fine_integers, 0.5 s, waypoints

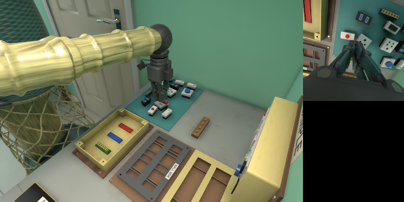R 725 53 870, 1 0 -100, 26 97 0, 7. Camera 924 -485 1321, -31 70 -64, 93 37 -4
72506,5330,87032,4138,31015,-9,707

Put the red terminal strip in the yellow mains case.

64130,-6245,86744,4155,31083,-91,25
